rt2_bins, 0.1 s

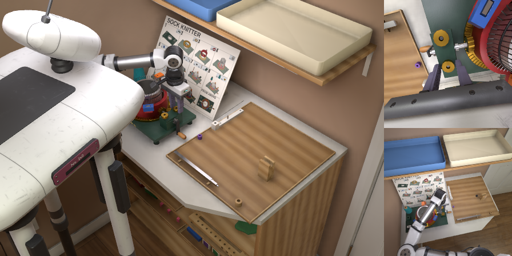R 656 21 107, 0 0 -100, 24 97 0, 34. Base. Camera -428 -785 1179, 62 42 -66, 55 -84 -2

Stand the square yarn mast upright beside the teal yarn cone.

0 128 128 132 128 126 130 177 128 128 128
